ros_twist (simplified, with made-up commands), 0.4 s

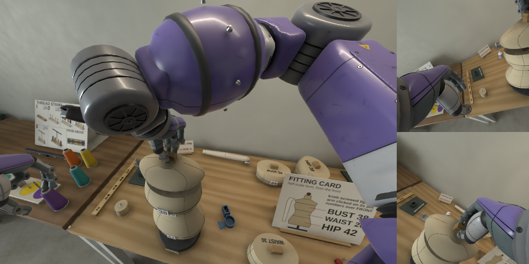R 408 -62 401, 2 -2 -100, 81 -59 2, 12, tips 14 34 124, 23 61 125, 6 61 125, -10 43 56. L 431 220 362, -1 0 -100, -94 34 1, 40, tips 15 -19 124, 23 -74 125, 7 -75 126, -10 -40 66. Base. Camera 144 -33 645, 76 -31 -57, -38 -93 0

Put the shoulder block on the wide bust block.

right_twist: {linear: {x: 0.001, y: 0.000, z: -0.023}, angular: {x: 0.00, y: -0.01, z: 0.00}}
right_gripper: {position: 0.000}
right_thumb: {thumb_x: 0.000, thumb_y: 0.000, thumb_z: 0.000}
right_index: {index_x: 0.000, index_y: 0.000, index_z: 0.000}
right_middle: {middle_x: 0.000, middle_y: 0.000, middle_z: 0.000}
right_ring: {ring_x: 0.000, ring_y: 0.000, ring_z: 0.000}
left_twist: {linear: {x: 0.000, y: 0.000, z: 0.000}, angular: {x: 0.00, y: 0.00, z: 0.00}}
left_gripper: {position: 0.040}
left_thumb: {thumb_x: 0.000, thumb_y: 0.000, thumb_z: 0.000}
left_index: {index_x: 0.000, index_y: 0.000, index_z: 0.000}
left_middle: {middle_x: 0.000, middle_y: 0.000, middle_z: 0.000}
left_ring: {ring_x: 0.000, ring_y: 0.000, ring_z: 0.000}
cmd_vel: {linear: {x: 0.000, y: 0.000}, angular: {z: 0.000}}
